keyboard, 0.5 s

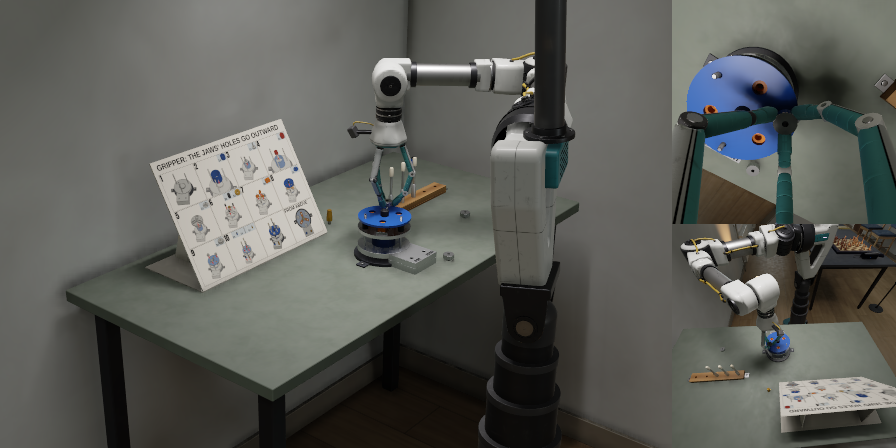R 125 926 2267, 0 100 0, 58 0 82, 18, tips 0 -14 199, 13 8 199, -14 9 199. Base. Camera 1043, 0 40 92, 100 -1 0

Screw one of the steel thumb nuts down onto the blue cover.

> w2 e58 x14 thumb 0 -1 1 index -1 1 1
